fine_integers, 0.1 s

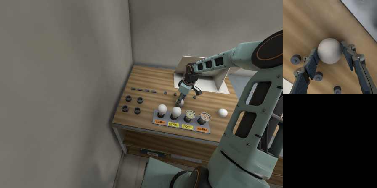R 541 64 40, 0 1 -100, -93 37 1, 54. Base. Camera -7 161 693, 61 22 -77, 34 -94 0
54086,6408,4026,17679,-25958,-110,5369,0,0,0

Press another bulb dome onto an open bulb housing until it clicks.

54087,6408,5126,17691,-25961,-99,4353,-4,-24,-2
